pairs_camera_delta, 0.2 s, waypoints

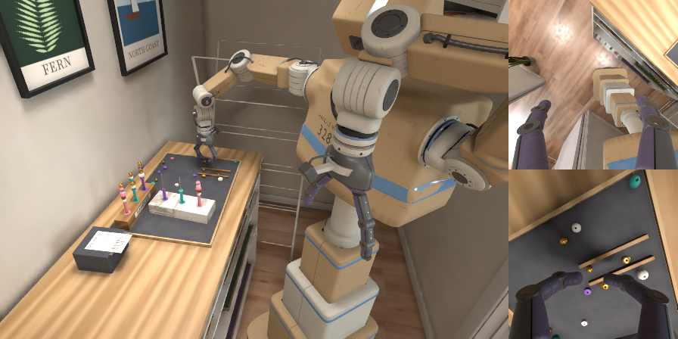R -216 -38 1417, -3 84 54, 80 34 -49, 27, tips 0 -22 130, 0 22 130. L 138 91 540, -3 84 54, -49 -49 72, 126, tips 0 75 146, 0 -74 147. Base. Camera 806, 4 -84 -54

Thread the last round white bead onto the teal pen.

R: position x=+9 y=-18 z=+50 rotation rx=+0.1 ry=-3.4 rz=-1.7 grip=+1 thumb thumb_x=+0 thumb_y=+0 thumb_z=+0 index index_x=+0 index_y=+1 index_z=+0 | L: position x=+0 y=+0 z=+0 rotation rx=-0.1 ry=+0.0 rz=+0.1 | base forward=+0 left=+0 turn_left=+0.0
